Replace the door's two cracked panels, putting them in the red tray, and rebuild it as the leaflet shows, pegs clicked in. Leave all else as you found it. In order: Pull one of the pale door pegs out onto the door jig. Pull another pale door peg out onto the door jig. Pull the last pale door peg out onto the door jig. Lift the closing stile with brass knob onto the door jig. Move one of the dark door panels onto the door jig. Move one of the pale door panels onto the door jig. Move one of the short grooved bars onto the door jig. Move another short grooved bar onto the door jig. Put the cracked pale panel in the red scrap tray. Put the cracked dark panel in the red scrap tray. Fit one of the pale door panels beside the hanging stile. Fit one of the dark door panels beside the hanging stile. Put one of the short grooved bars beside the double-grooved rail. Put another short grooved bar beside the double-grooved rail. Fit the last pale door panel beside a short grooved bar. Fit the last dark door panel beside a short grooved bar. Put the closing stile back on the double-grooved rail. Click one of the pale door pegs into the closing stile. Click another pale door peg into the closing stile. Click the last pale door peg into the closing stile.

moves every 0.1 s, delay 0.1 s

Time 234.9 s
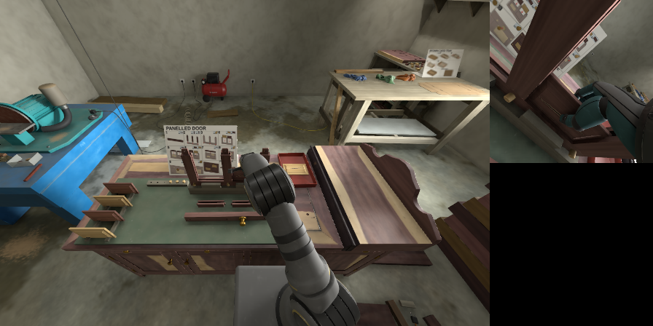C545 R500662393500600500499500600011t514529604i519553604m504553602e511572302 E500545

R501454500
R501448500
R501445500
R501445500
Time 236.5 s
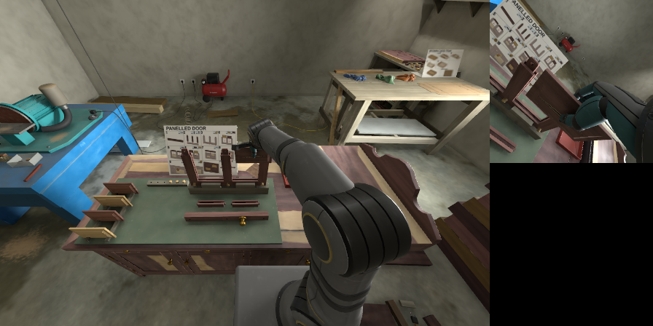C545 R508613375502600505500495600011t514530604i519553604m504553602e530550273 E500545

R558546498508500496500
R559546499508500496500
R559546500508500496500
R558545504509500497500
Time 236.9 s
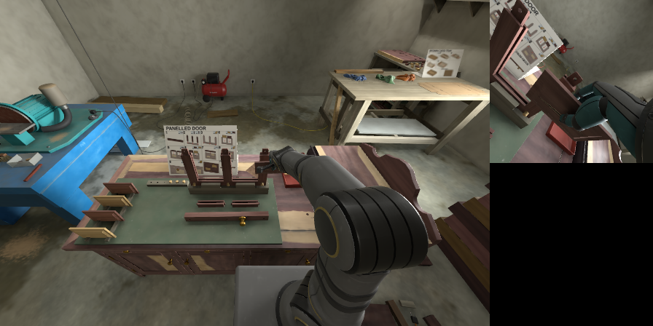C545 R531632374507598516499484599011t514529604i519553604m504553602e533550273 E500545

R558545510510500497500
R555544519512499499500e496521552
R552543527513499500500
R547540538514498502500
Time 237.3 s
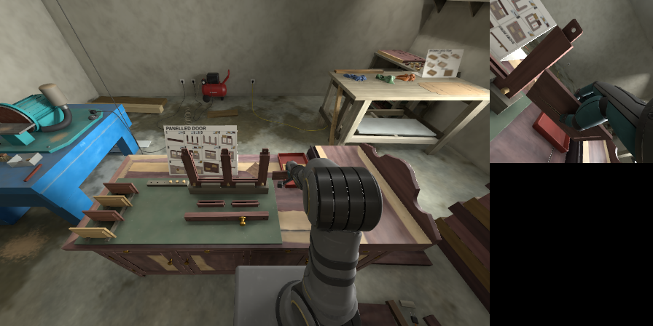C545 R549646377510596527498473596011t514529604i519553604m504553602e532554285 E500545

R542536547514497503500
R537533554515496504500
R533530559515496504500
R530529561516496504500
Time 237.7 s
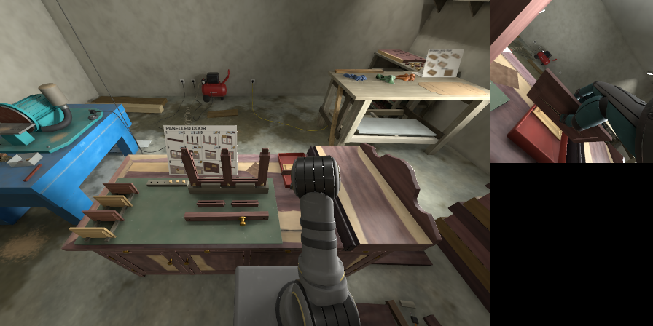C545 R566661395504589545496455589011t514529604i519553604m504553602e535569308 E500545

R529528561515496505500
R527527557515496505500
R524526551513497504500
R515525535510498502500
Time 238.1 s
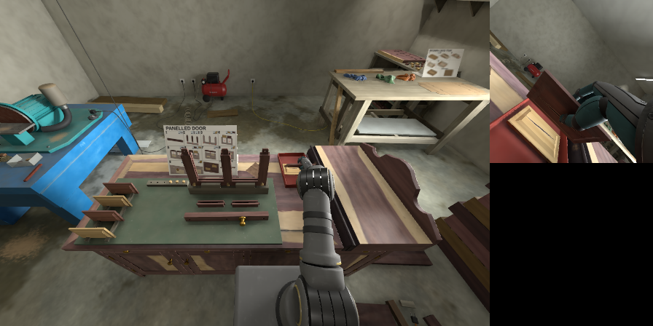C545 R576671417497580560495440580011t514529604i519553604m504552602e546593321 E500545

R507523519
R501514508503500501500
hold
hold
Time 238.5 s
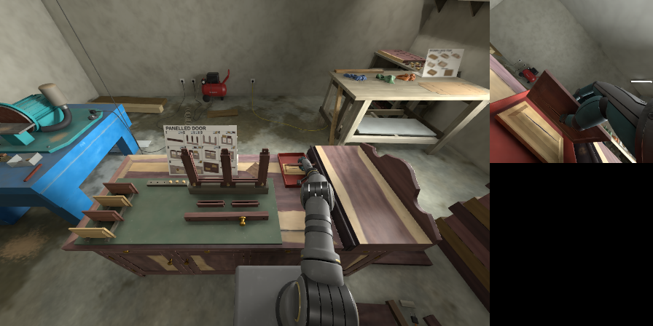C545 R579679424495576565495435576011t514529604i519553604m504552602e553610323 E500545

R499499500
hold
R500499500
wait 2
R501499488500499499500
R501500477500497499500
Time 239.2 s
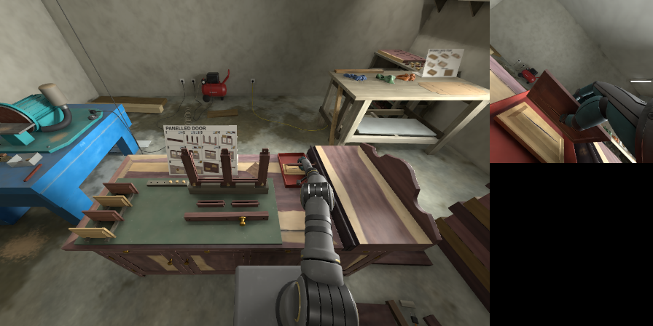C545 R579679424495576565496435576011t514529604i519553604m504552602e553611323 E500545

R501504472500497499500
R502509476500497499500e499496500
R501515485e499508502
R501519493
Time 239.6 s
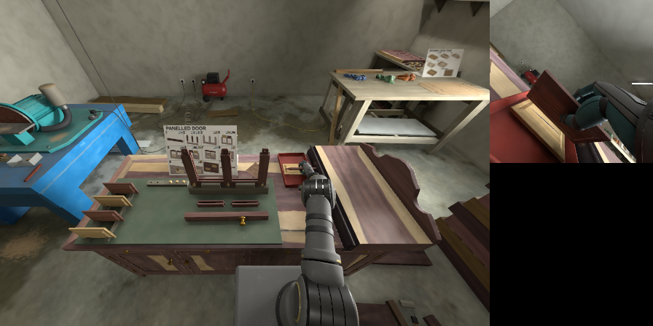C545 R579680416494576565492435576011t514529604i519553604m504552602e553607323 E500545

R500514498
hold
hold
hold
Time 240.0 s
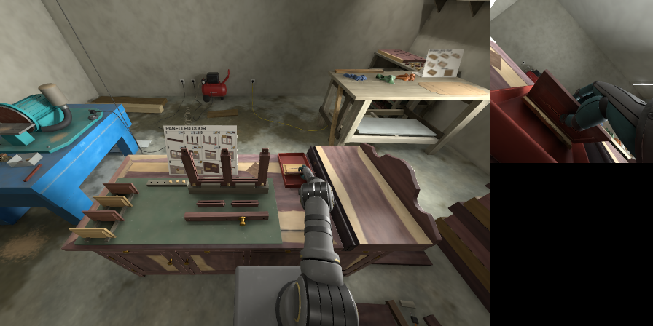C545 R579686414493576565491435576011t514529604i519553604m504552602e553611323 E500545

R500500500t500511496i499495498m500496498
Rt500504499i500498499m500498499
Rt500499500i500501500m500501500
R500499499t500499500
R500499493t500499499i500502500m500502500
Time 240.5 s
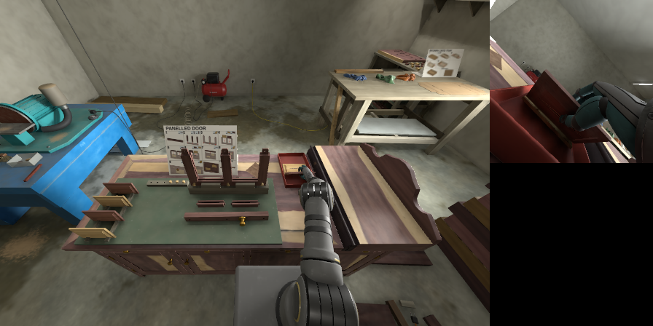C545 R579686414493576565492435576013t514528605i519554604m504553602e553611323 E500545

R501501486t500499499i500503500m500503500
R501502480t500493500i500507501m500507501
R501502479t499485500i500511501m501512502
R501496477t499484499i501509501m501510502
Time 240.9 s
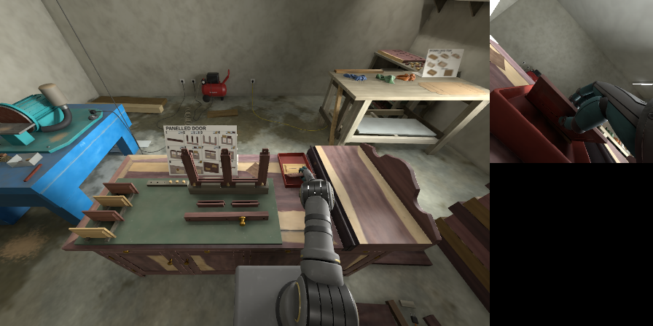C545 R580686410493576565492435575020t514524604i519557604m504557602e553609323 E500545

R501489476t499487499i501504501m501505502
R500473477
R496461478498502499500t499499500
R486457474492506498500t500504501
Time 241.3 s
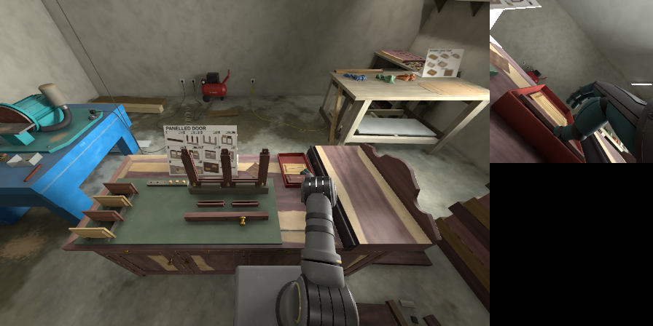C545 R580684403494576565492435575045t513508604i520566605m505566605e552602323 E500545

R474461467486511497500t500506501
R463469460481516496500
R456474456478518496500
R450478456476516497500
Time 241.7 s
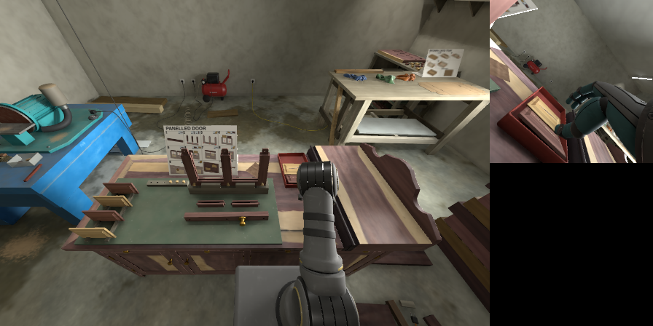C545 R573669391503584555499445584041t513512605i520565606m505566605e541579315 E500545

R446478458476512499500
R441478463477507503500
R439477467479502506500
R437477473482496508500
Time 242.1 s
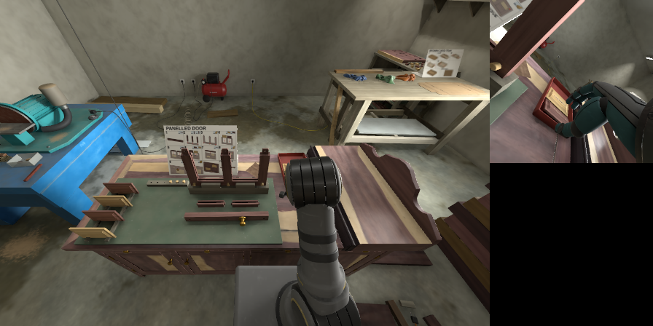C545 R557662377513594532512467594040t513513605i520565606m505566605e528560297 E500545

R436477477484492510500
R439479482486490512500
R444480485488490512500
R457483489491492509500
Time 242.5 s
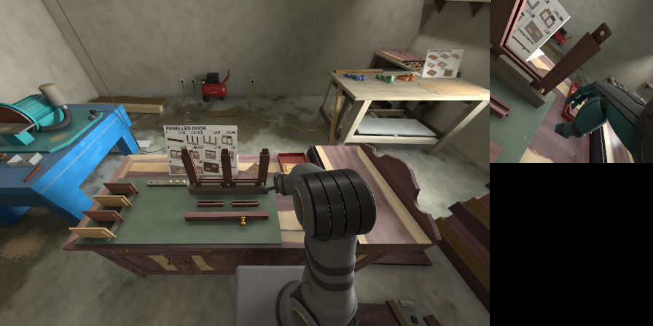C545 R532654366500600509508491599040t513513605i520565606m505566605e530553282 E500545

R468487492494494507500
R482493496
R492497499
hold
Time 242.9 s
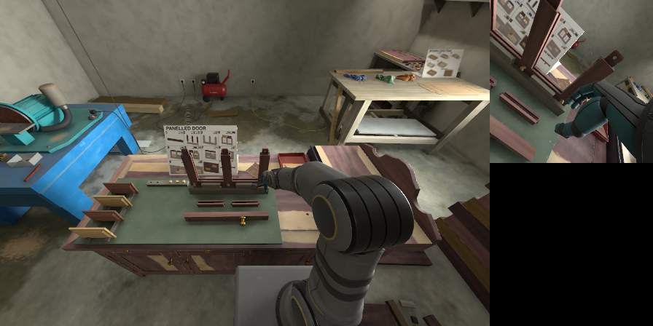C545 R519649362490600500501500600040t513513605i520565606m505566605e535551278 E500545

R499499500
hold
hold
hold
B500505500
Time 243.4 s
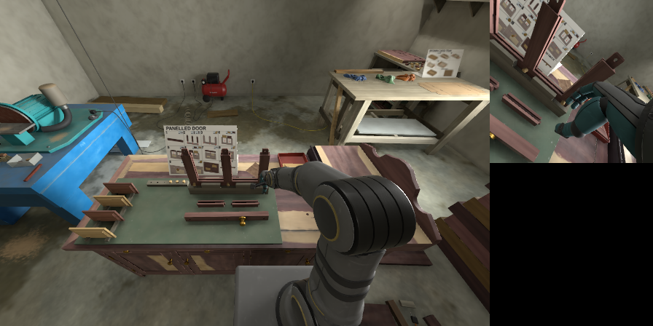C545 R518649362490599500500500600040t513513605i520565606m505566605e535551278 E500545

B500514500
B500525500
B500535500
B500544500
